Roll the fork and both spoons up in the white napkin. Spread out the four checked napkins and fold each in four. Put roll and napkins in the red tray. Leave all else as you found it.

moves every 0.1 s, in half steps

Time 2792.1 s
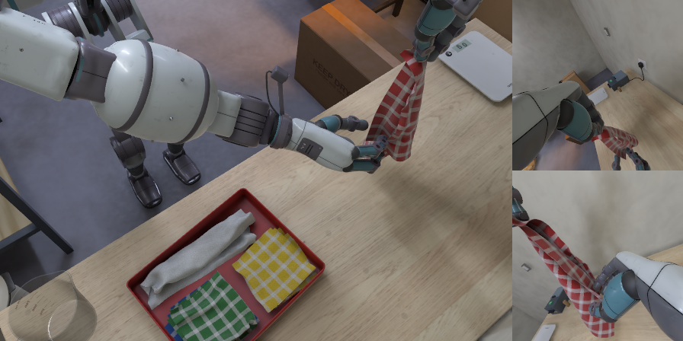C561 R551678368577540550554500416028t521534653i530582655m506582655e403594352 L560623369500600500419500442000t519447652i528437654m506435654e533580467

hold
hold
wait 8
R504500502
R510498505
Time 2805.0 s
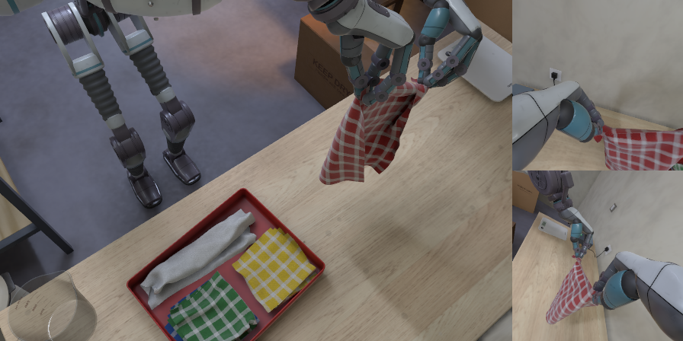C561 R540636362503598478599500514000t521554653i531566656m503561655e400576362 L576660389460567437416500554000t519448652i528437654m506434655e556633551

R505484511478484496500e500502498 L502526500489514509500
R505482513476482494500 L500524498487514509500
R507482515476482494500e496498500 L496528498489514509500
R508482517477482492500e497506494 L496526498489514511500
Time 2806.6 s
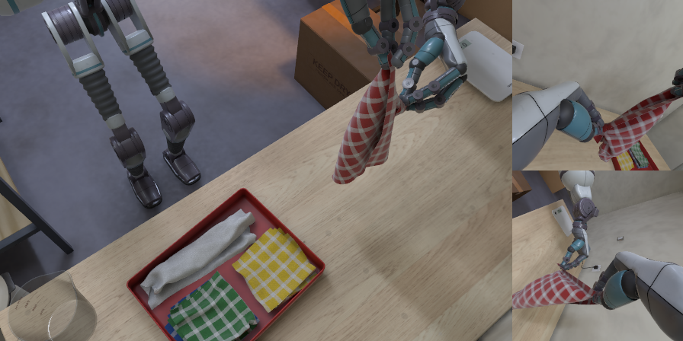C561 R547627370531574440588501547000t521555653i531566656m503561655e399576361 L570671386430541441436501577000t519447652i528437654m506434655e558645548

hold
hold
hold
hold
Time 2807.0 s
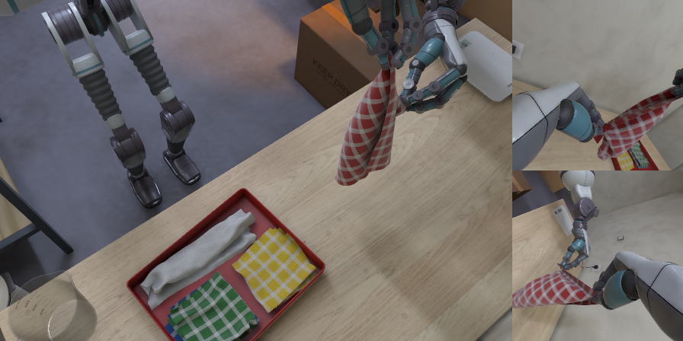C561 R547627370531574440588501547000t521555653i531566656m503561655e399576361 L570671386430541441436501577000t519447652i528437654m506434655e558645547

hold
hold
hold
hold
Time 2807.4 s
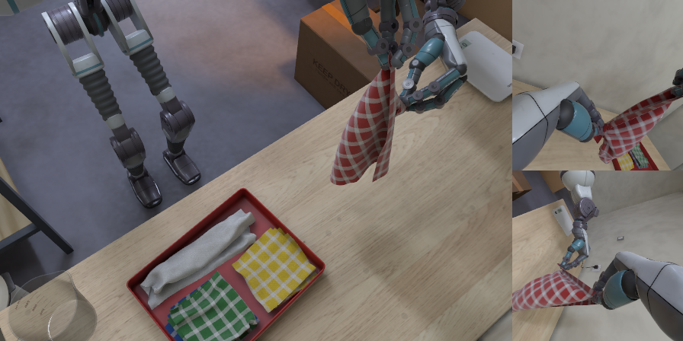C561 R547627370531574440588501547000t521555653i531566656m503561655e399576361 L570671386430541441436501577000t519447652i528437654m506434655e558645547

hold
hold
hold
hold
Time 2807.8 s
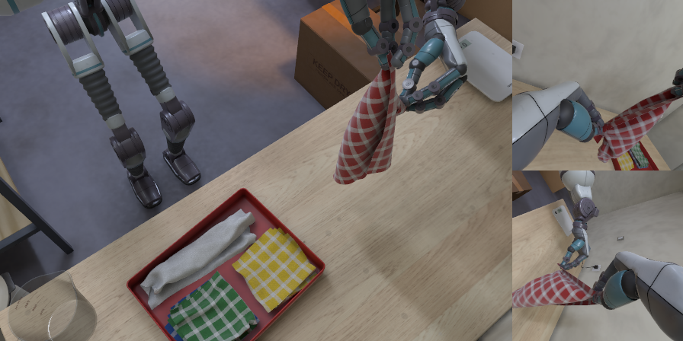C561 R547627370531574440588501547000t521555653i531566656m503561655e399576361 L570671386430541441436501577000t519447652i528437654m506434655e558645547

L500504500
L500502500t505476489i500515493m501508495
L500502498t503496497i501496500m500497498
L500500498t502514500i501486501m500486499
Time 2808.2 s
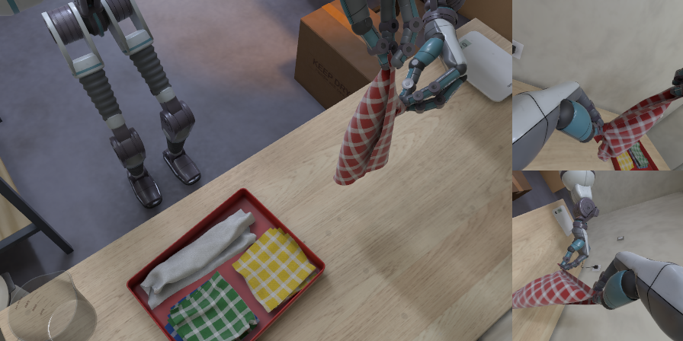C561 R547627370531574440588501547000t521555653i531566656m503561655e399576361 L570671386430541441436501577000t519447652i528435654m506433655e558645547

L498500496t502520502i501483501m500485500
L496496496t501518502i501485500
L496496496i501493500
L496496498502500502500
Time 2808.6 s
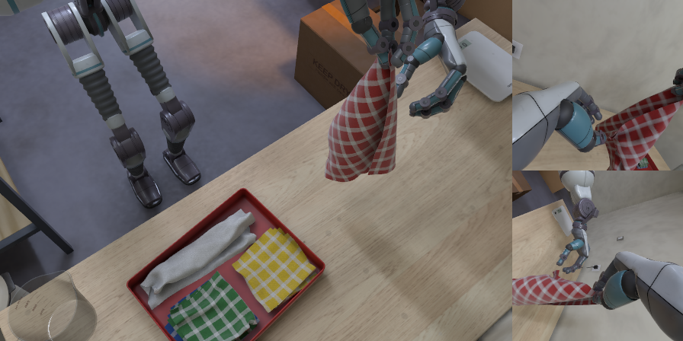C561 R547627370531574440588500547000t521555653i531566656m503560655e399576361 L570670385430541441436500577026t521465653i529419655m506418655e558645547

L498496498
L498498498
hold
hold
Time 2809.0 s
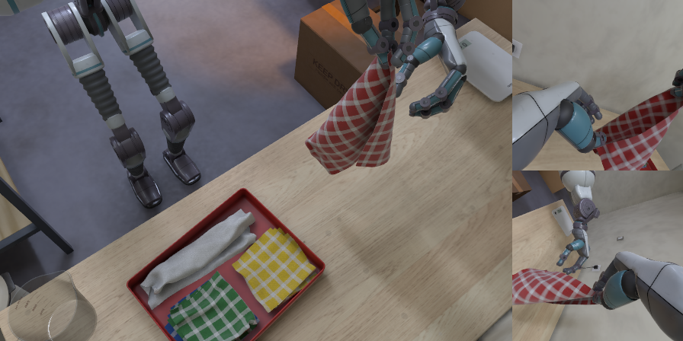C561 R547627370531574440588500547000t521555653i531566656m503560655e399576361 L569670385430541442436499577028t521467653i530418655m506418655e558645547

hold
hold
L504506502
L509512507
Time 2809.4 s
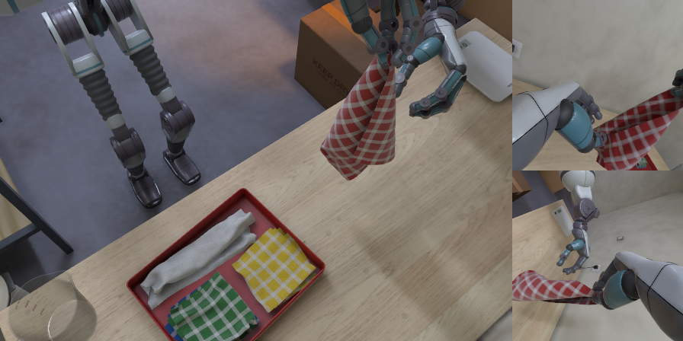C561 R547627370531574440588500547000t521555653i531566656m503560655e399576361 L569670385430541442436499577028t521467653i530418655m506418655e558645547

L515520511
L517522514
L519526514
L519528514
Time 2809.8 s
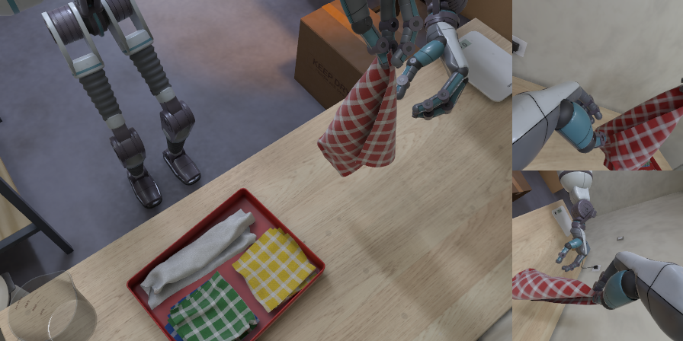C561 R547627370531574440588500547000t521555653i531566656m503560655e399576361 L573675387430541442436499577028t521467653i530418655m506418655e558647548

L519526514
L517522512
L513520511
L509516509
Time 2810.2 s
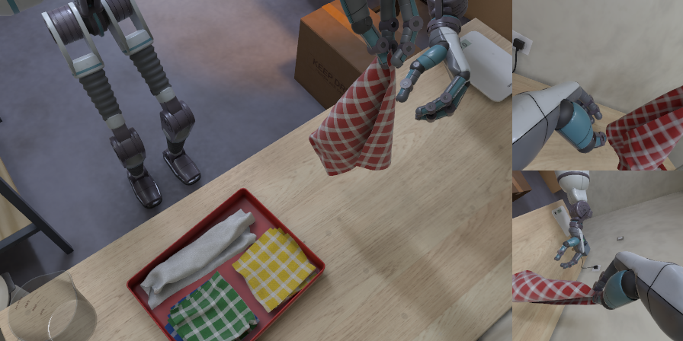C561 R547627370531574440588500547000t521555653i531566656m503560655e399576361 L576680390430540442436499577028t521467653i530418655m506418655e557649548

L506508505
hold
hold
hold
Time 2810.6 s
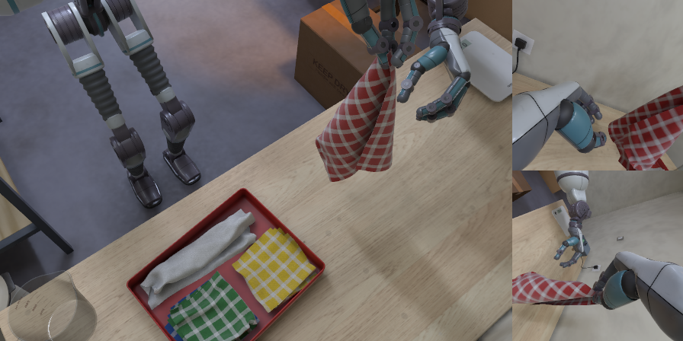C561 R547627370531574440588500547000t521555653i531566656m503560655e399576361 L577681390430540441436499577028t521467653i530418655m506418655e557649549

hold
hold
hold
hold
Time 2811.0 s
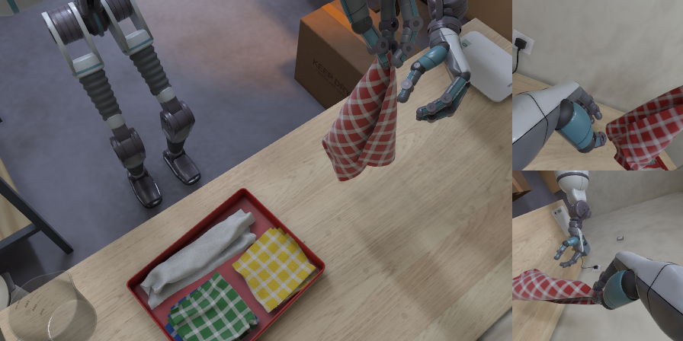C561 R547627370531574440588500547000t521555653i531566656m503560655e399576361 L577681390430541441436499577028t521467653i530418655m506418655e557649549

hold
hold
hold
hold
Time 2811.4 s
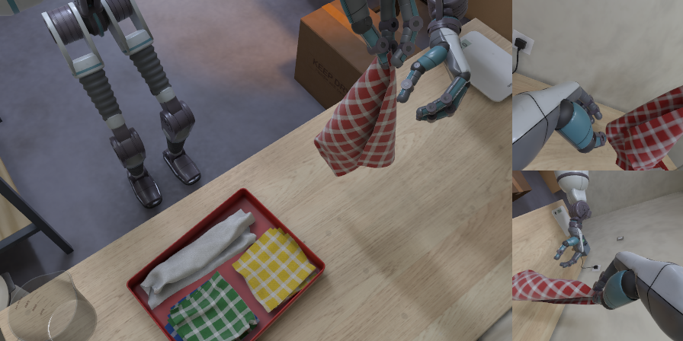C561 R547627370531574440588500547000t521555653i531566656m503560655e399576361 L577681390430541441436499577028t521467653i530418655m506418655e557649549

hold
hold
hold
hold
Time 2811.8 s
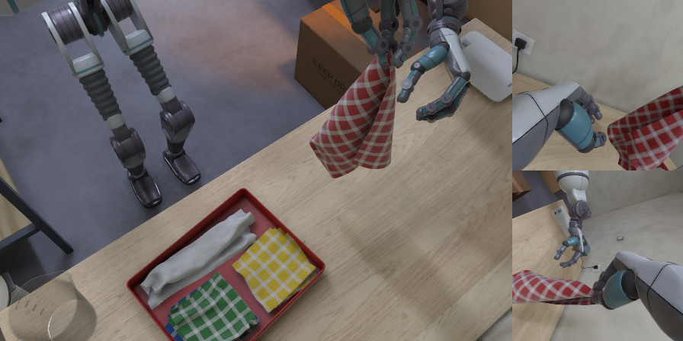C561 R547627370531574440588500547000t521555653i531566656m503560655e399576361 L577681390430541441436499577028t521467653i530418655m506418655e557649549

hold
hold
hold
hold
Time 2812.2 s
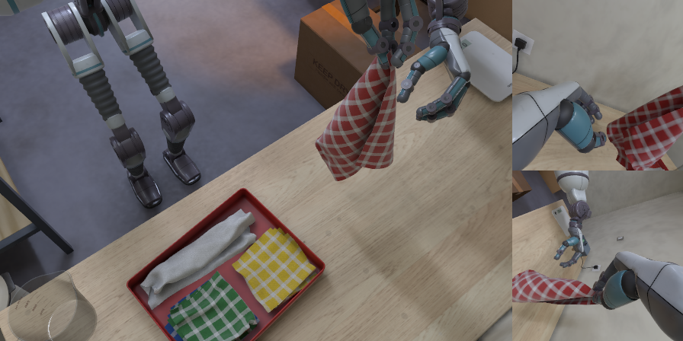C561 R547627370531574440588500547000t521555653i531566656m503560655e399576361 L577681390430541441436499577028t521467653i530418655m506418655e557649549

hold
hold
hold
hold
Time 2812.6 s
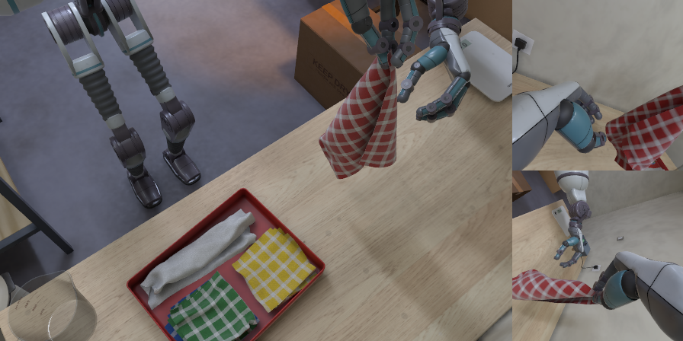C561 R547627370531574440588500547000t521555653i531566656m503560655e399576361 L577681390430541441436499577028t521467653i530418655m506418655e557649549

hold
hold
hold
hold
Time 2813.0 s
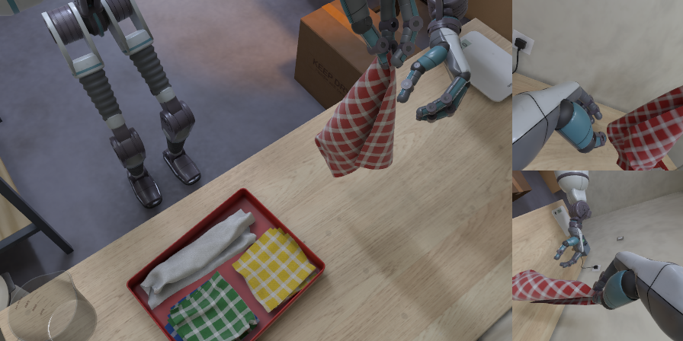C561 R547627370531574440588500547000t521555653i531566656m503560655e399576361 L577681390430541441436499577028t521467653i530418655m506418655e557649549

hold
hold
hold
hold
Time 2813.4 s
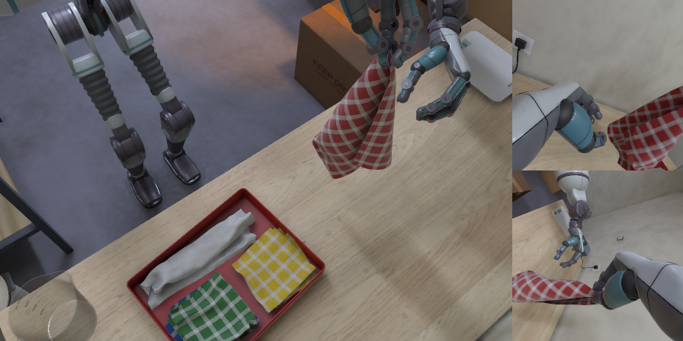C561 R547627370531574440588500547000t521555653i531566656m503560655e399576361 L577681390430541441436499577028t521467653i530418655m506418655e557649549

hold
hold
hold
hold
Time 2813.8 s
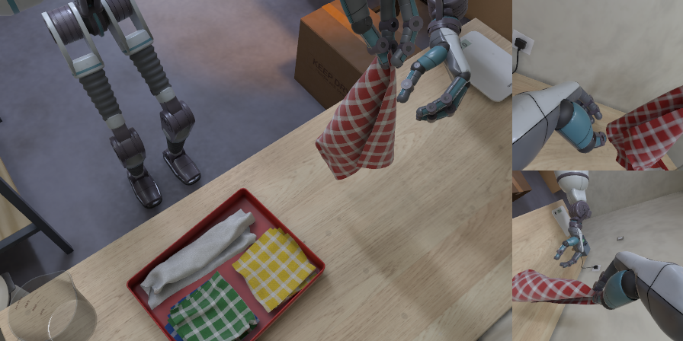C561 R547627370531574440588500547000t521555653i531566656m503560655e399576361 L577681390430541441436499577028t521467653i530418655m506418655e557649549

hold
hold
hold
hold
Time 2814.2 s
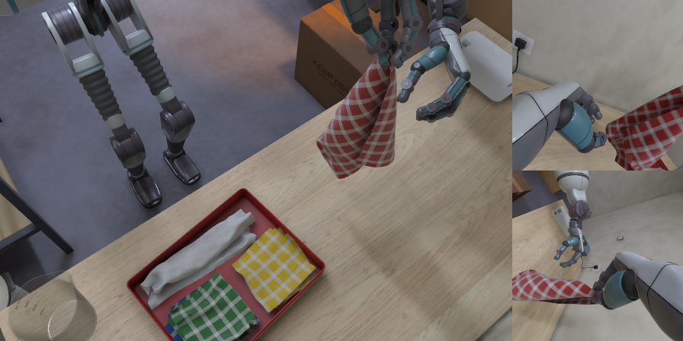C561 R547627370531574440588500547000t521555653i531566656m503560655e399576361 L577681390430541441436499577028t521467653i530418655m506418655e557649549

hold
hold
hold
hold
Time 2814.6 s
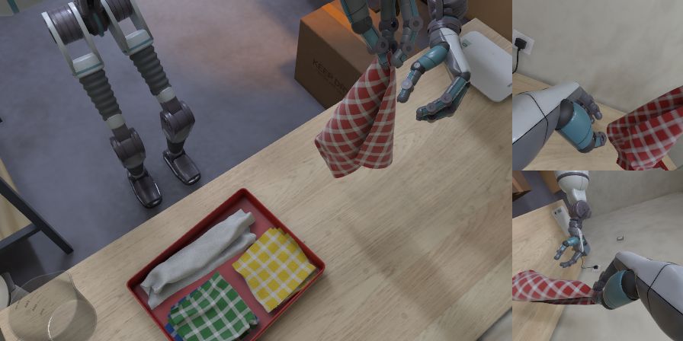C561 R547627370531574440588500547000t521555653i531566656m503560655e399576361 L577681390430541441436499577028t521467653i530418655m506418655e557649549

hold
hold
hold
hold
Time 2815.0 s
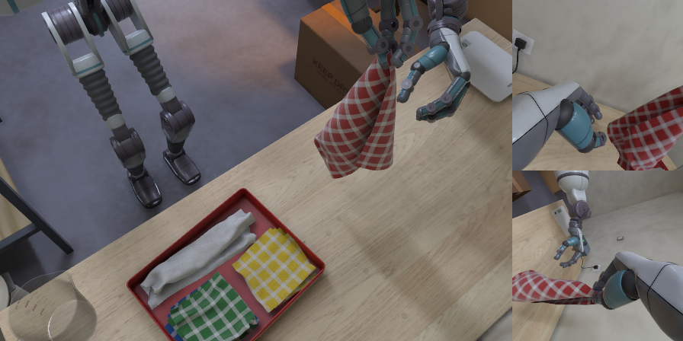C561 R547627370531574440588500547000t521555653i531566656m503560655e399576361 L577681390430541441436499577028t521467653i530418655m506418655e557649549

hold
hold
hold
hold
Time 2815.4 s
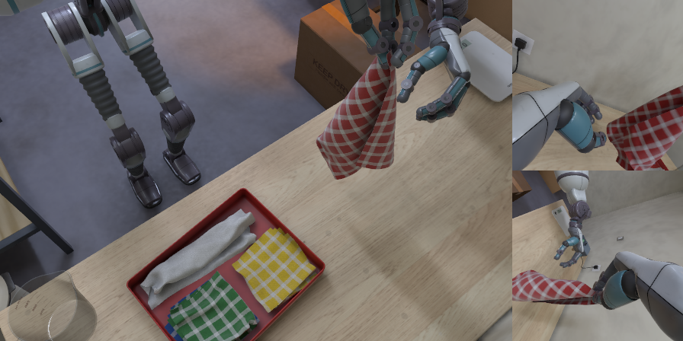C561 R547627370531574440588500547000t521555653i531566656m503560655e399576361 L577681390430541441436499577028t521467653i530418655m506418655e557649549

hold
hold
hold
hold
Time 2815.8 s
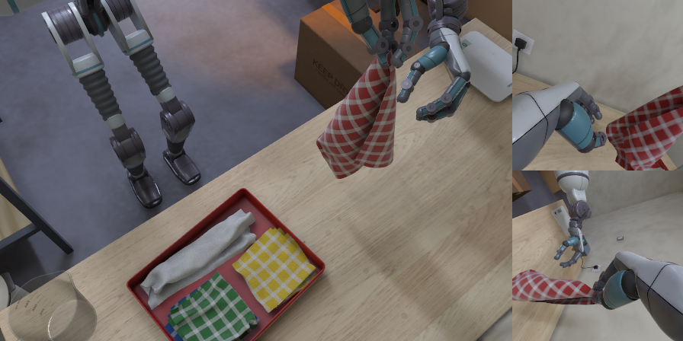C561 R547627370531574440588500547000t521555653i531566656m503560655e399576361 L577681390430541441436499577028t521467653i530418655m506418655e557649549

hold
hold
hold
hold
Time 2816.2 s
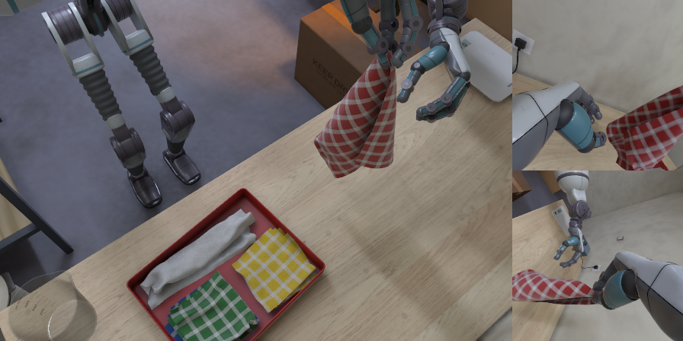C561 R547627370531574440588500547000t521555653i531566656m503560655e399576361 L577681390430541441436499577028t521467653i530418655m506418655e557649549

hold
hold
hold
hold
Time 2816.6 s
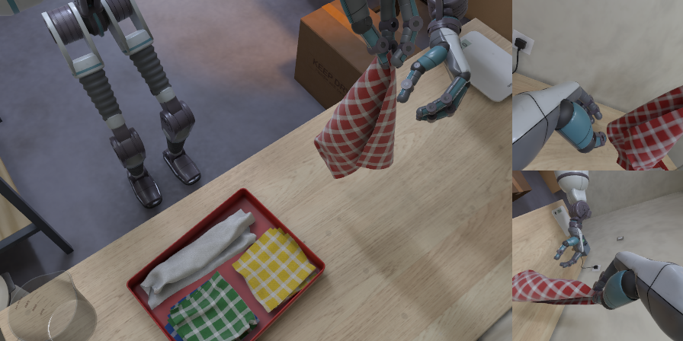C561 R547627370531574440588500547000t521555653i531566656m503560655e399576361 L577681390430541441436499577028t521467653i530418655m506418655e557649549

hold
hold
hold
hold
hold
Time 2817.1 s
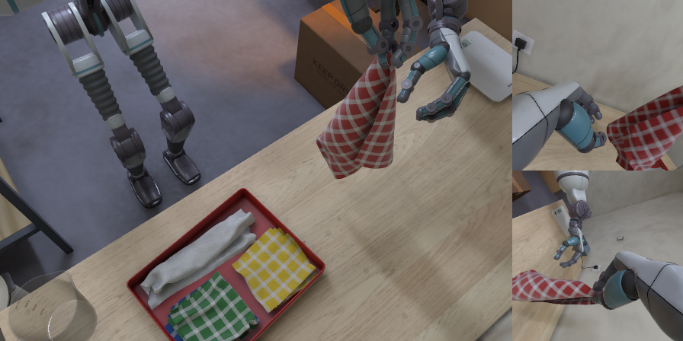C561 R547627370531574440588500547000t521555653i531566656m503560655e399576361 L577681390430541441436499577028t521467653i530418655m506418655e557649549

hold
hold
hold
hold
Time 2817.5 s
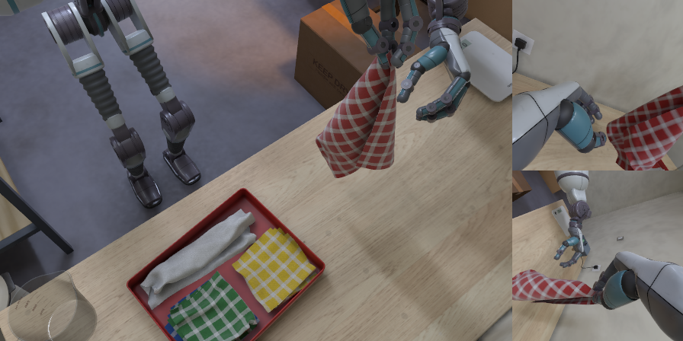C561 R547627370531574440588500547000t521555653i531566656m503560655e399576361 L577681390430541441436499577028t521467653i530418655m506418655e557649549

hold
hold
hold
hold
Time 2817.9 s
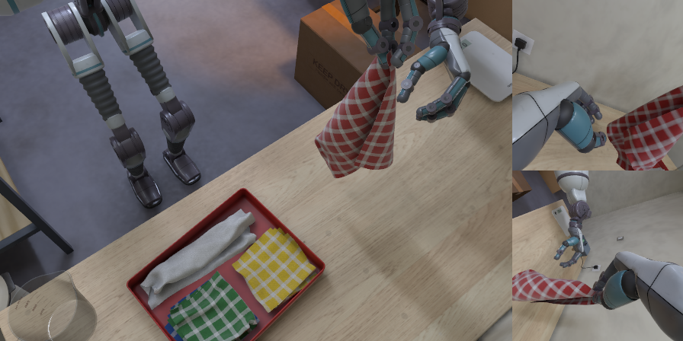C561 R547627370531574440588500547000t521555653i531566656m503560655e399576361 L577681390430541441436499577028t521467653i530418655m506418655e557649549

hold
hold
hold
hold
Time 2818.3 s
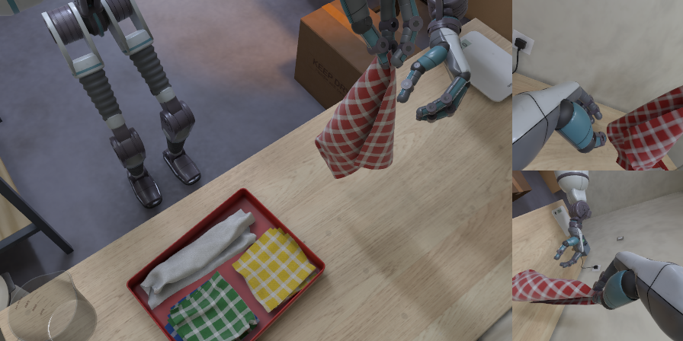C561 R547627370531574440588500547000t521555653i531566656m503560655e399576361 L577681390430541441436499577028t521467653i530418655m506418655e557649549

hold
hold
hold
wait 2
R500500500498502496500e498502498
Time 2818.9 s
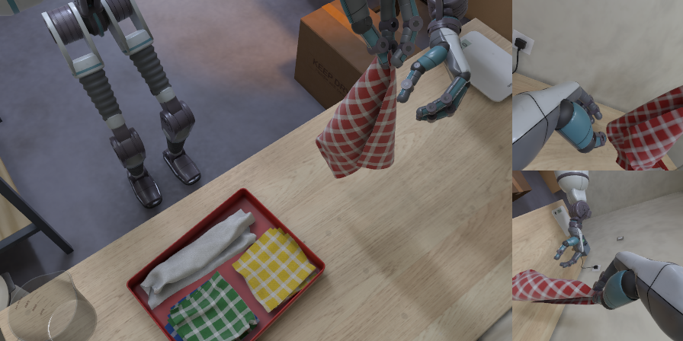C561 R547627370531574440588500547000t521555653i531566656m503560655e399576361 L577681390430541441436499577028t521467653i530418655m506418655e557649549

R500500500495504491500e497506494
R500500500491506489500e497514488
R500500500489508487500 Le500510498
R502502498490510483500
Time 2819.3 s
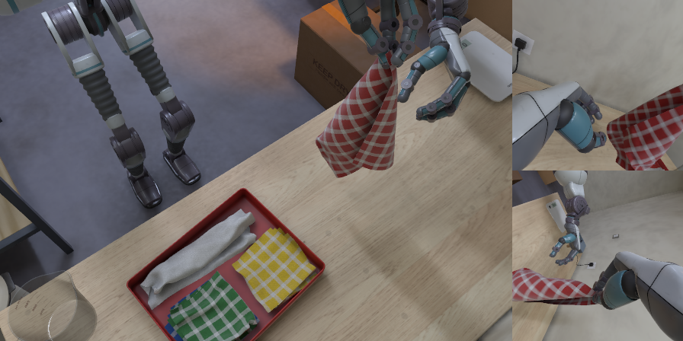C561 R547627369534569435590496543000t521555653i531566656m503560654e398578359 L577680390430541441436499577028t521467653i530418655m506418655e557650549

R502502500488510483500
R502502500486510481500
R502500500486512481500
R502502498486512481500
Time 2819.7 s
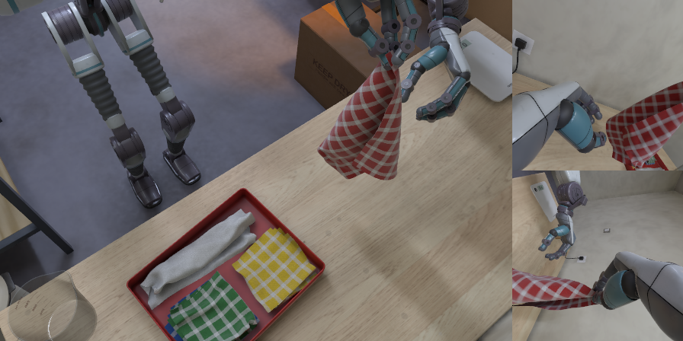C561 R548626369537559428592489538000t521555653i531566656m503560654e398579359 L577681390430541441436499577028t521467653i530418655m506418655e557651549

R502502498486510481500
R502504498488510483500
R502500498489508485500
R502500500491508489500e512506501
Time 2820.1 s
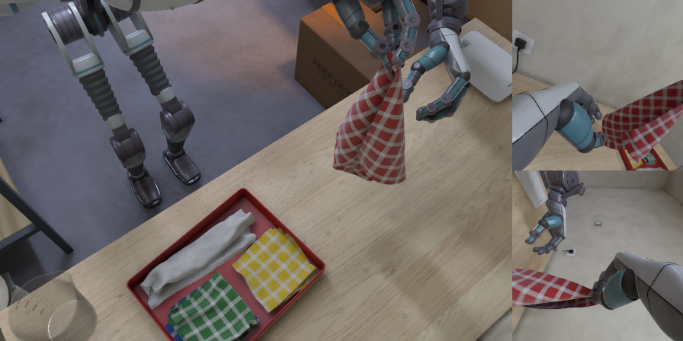C561 R548626368538546420592479532000t521555653i531566656m503560654e401583357 L577681390430541441436499577028t521467653i530418655m506418655e557651549

R500500500493506491500
hold
R500502500
hold
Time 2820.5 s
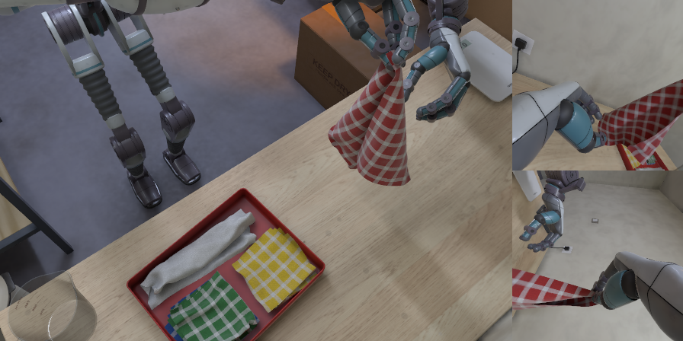C561 R548626368538542418592476530000t521555653i531566656m503560654e402584357 L577681390430541441436499577028t521467653i530418655m506418655e557650549

hold
hold
hold
hold
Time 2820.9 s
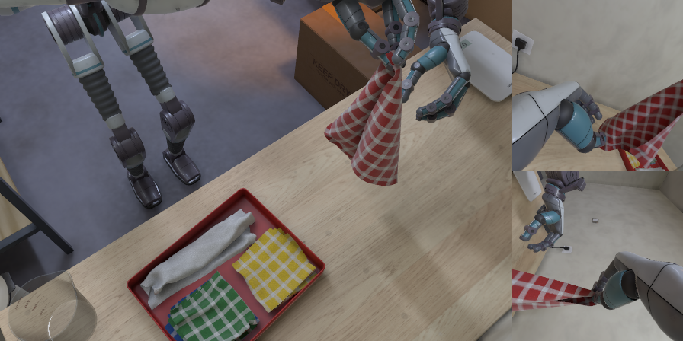C561 R549626368538542418592476530000t521555653i531566656m503560654e402584357 L577681390430541441436499577028t521467653i530418655m506418655e557650549

hold
hold
hold
hold
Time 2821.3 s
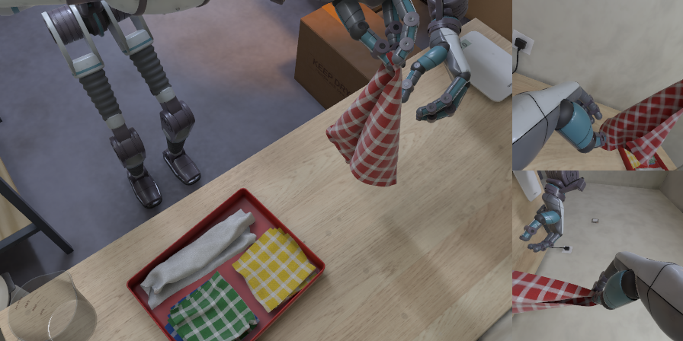C561 R549626368538542418592476530000t521555653i531566656m503560654e402584357 L577681390430541441436499577028t521467653i530418655m506418655e557650549

hold
hold
hold
hold
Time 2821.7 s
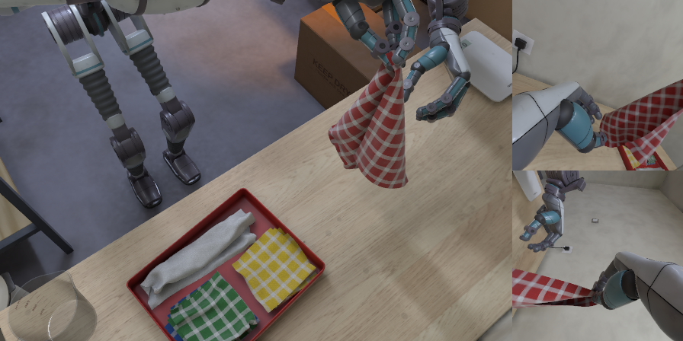C561 R549626368538542418592476530000t521555653i531566656m503560654e402584357 L577681390430541441436499577028t521467653i530418655m506418655e557650549

hold
hold
hold
hold
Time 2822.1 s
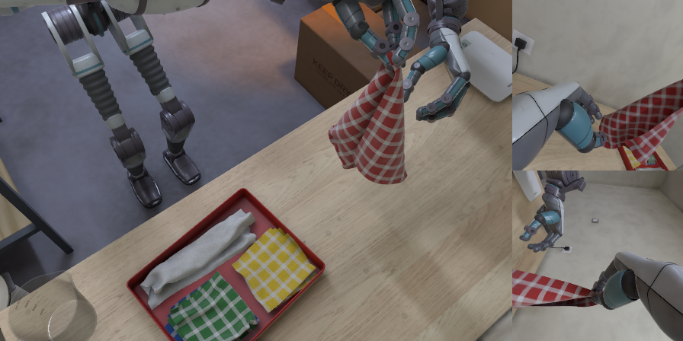C561 R549626368538542418592476530000t521555653i531566656m503560654e402584357 L577681390430541441436499577028t521467653i530418655m506418655e557650549

hold
hold
hold
hold
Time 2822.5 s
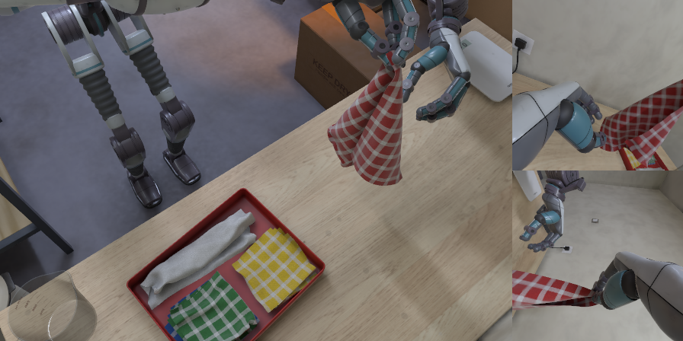C561 R549626368538542418592476530000t521555653i531566656m503560654e402584357 L577681390430541441436499577028t521467653i530418655m506418655e557650549

hold
hold
hold
hold
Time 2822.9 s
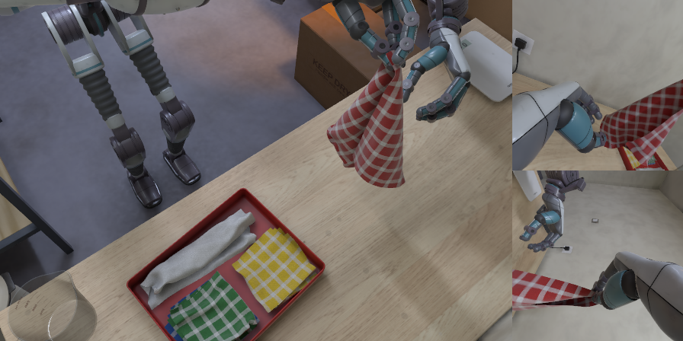C561 R549626368538542418592476530000t521555653i531566656m503560654e402584357 L577681390430541441436499577028t521467653i530418655m506418655e557650549

hold
hold
hold
hold
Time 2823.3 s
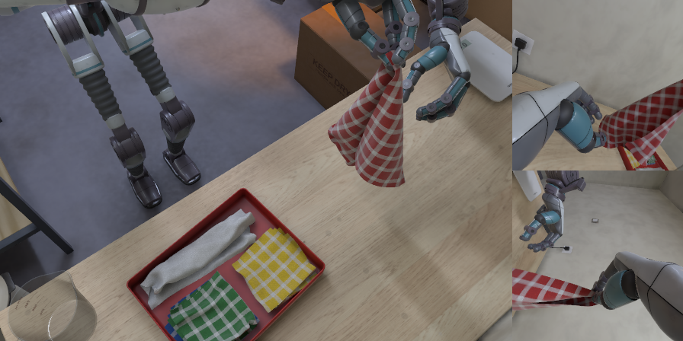C561 R549626368538542418592476530000t521555653i531566656m503560654e402584357 L577681390430541441436499577028t521467653i530418655m506418655e557650549

hold
hold
hold
hold
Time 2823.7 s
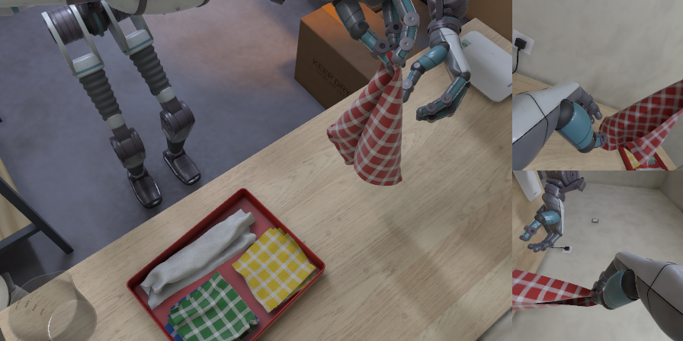C561 R549626368538542418592476530000t521555653i531566656m503560654e402584357 L577681390430541441436499577028t521467653i530418655m506418655e557650549

hold
hold
hold
hold
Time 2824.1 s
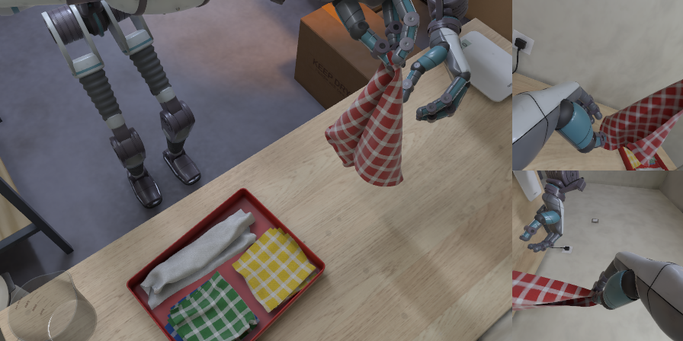C561 R549626368538542418592476530000t521555653i531566656m503560654e402584357 L577681390430541441436499577028t521467653i530418655m506418655e557650549

hold
hold
hold
hold
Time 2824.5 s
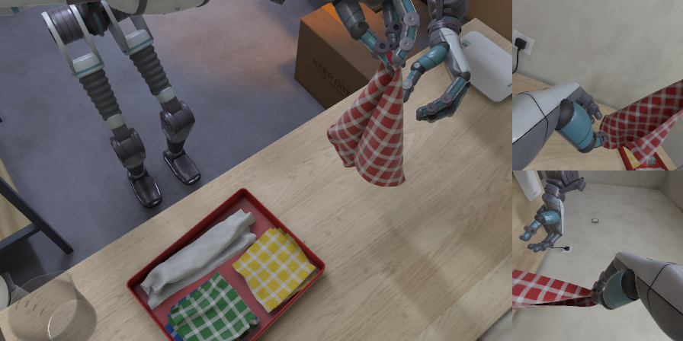C561 R549626368538542418592476530000t521555653i531566656m503560654e402584357 L577681390430541441436499577028t521467653i530418655m506418655e557650549

hold
hold
hold
hold
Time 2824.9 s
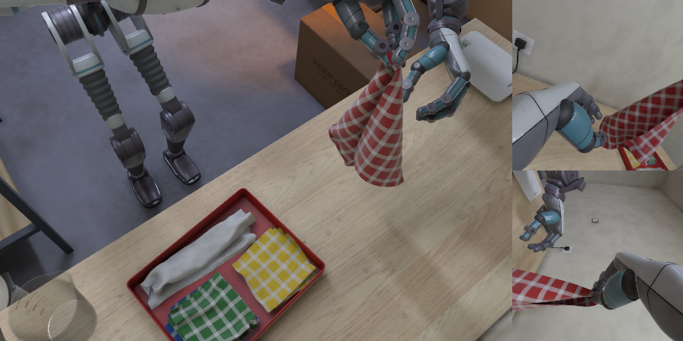C561 R549626368538542418592476530000t521555653i531566656m503560654e402584357 L577681390430541441436499577028t521467653i530418655m506418655e557650549

hold
hold
hold
hold
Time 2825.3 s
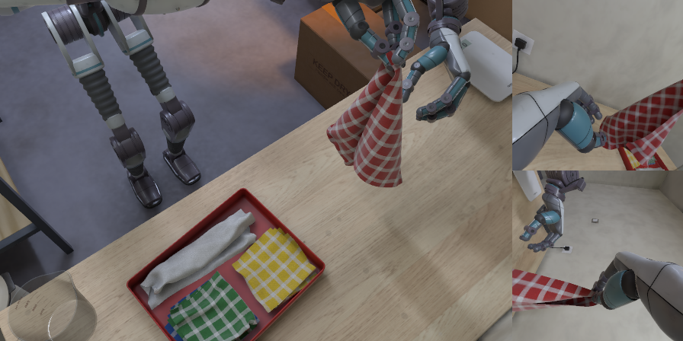C561 R549626368538542418592476530000t521555653i531566656m503560654e402584357 L577681390430541441436499577028t521467653i530418655m506418655e557650549

hold
hold
hold
hold
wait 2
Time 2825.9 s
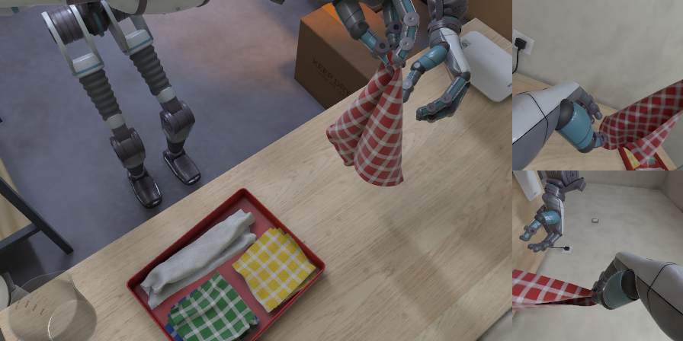C561 R549626368538542418592476530000t521555653i531566656m503560654e402584357 L577681390430541441436499577028t521467653i530418655m506418655e557650549

hold
hold
hold
hold
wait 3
